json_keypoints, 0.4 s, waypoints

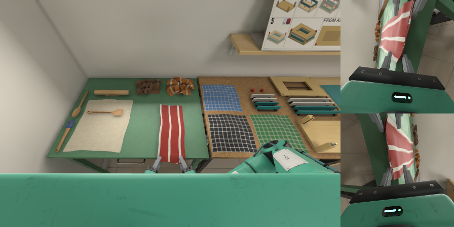R 314 -57 790, 90 30 -33, 34 0 94, 32. L 313 58 791, 89 -31 -34, -36 1 -93, 32. Base. Head 0 55. Camera 125 0 1506, 57 0 -82, 0 -100 0
{"right": {"points": [206.3, -92.5, 829.4, 304.8, -56.6, 765.3, 322.8, -56.4, 814.4]}, "left": {"points": [206.7, 95.7, 831.8, 303.9, 58.2, 766.8, 322.3, 57.9, 815.0]}, "base": [0.0, 0.0, 0.000], "head": [0.000, 0.961]}

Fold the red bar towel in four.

{"right": {"points": [207.0, -92.1, 830.0, 306.5, -56.3, 768.8, 322.4, -56.2, 812.2]}, "left": {"points": [206.3, 94.9, 832.2, 304.7, 57.4, 770.4, 320.8, 57.1, 813.1]}, "base": [0.1, -0.1, 0.000]}
